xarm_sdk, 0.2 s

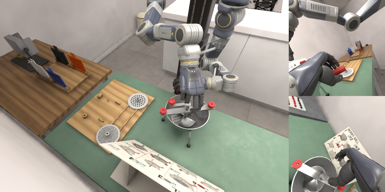R 538 264 254, 0 0 -100, 74 67 0, 65, tips 15 4 124, 24 84 125, 7 85 125, -10 40 66, -22 39 60. L 388 136 143, 23 -71 -66, -52 49 -70, 27, tips 15 -26 125, 21 -69 126, 4 -68 125, -13 -66 122, -28 -65 110. Base. Camera 916 357 710, -49 -43 -76, -60 80 -5
right.set_servo_cartesian([537.8, 264.1, 254.4, -180.0, 0.0, 132.3])
right.set_gripper_position(579)
right.move_thumb(15.0, 3.8, 124.3)
right.move_index(23.6, 84.0, 125.3)
right.move_middle(6.6, 84.5, 125.1)
right.move_ring(-10.2, 39.9, 65.8)
right.move_little(-21.8, 38.6, 59.7)
left.set_servo_cartesian([387.8, 136.5, 143.4, -133.3, -15.0, -148.7])
left.set_gripper_position(238)
left.move_thumb(15.2, -26.3, 124.9)
left.move_index(21.1, -68.5, 125.8)
left.move_middle(3.8, -67.7, 124.9)
left.move_ring(-12.8, -66.5, 122.2)
left.move_little(-28.2, -65.3, 109.7)
base.move(0.0, 0.0, 0.0)

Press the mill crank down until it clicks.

right.set_servo_cartesian([540.4, 238.5, 277.6, -185.0, 0.7, 132.2])
right.set_gripper_position(540)
right.move_thumb(14.8, 8.8, 124.7)
right.move_index(23.5, 84.2, 125.3)
right.move_middle(6.6, 84.7, 125.1)
right.move_ring(-10.3, 39.9, 65.7)
right.move_little(-21.5, 38.6, 59.7)
left.set_servo_cartesian([385.1, 145.2, 151.4, -133.4, -15.0, -148.7])
left.set_gripper_position(519)
left.move_thumb(15.3, -9.2, 123.9)
left.move_index(21.1, -84.5, 124.8)
left.move_middle(3.7, -84.7, 124.9)
left.move_ring(-11.8, -81.1, 122.2)
left.move_little(-28.2, -82.3, 109.7)
base.move(-0.1, 0.0, 0.0)
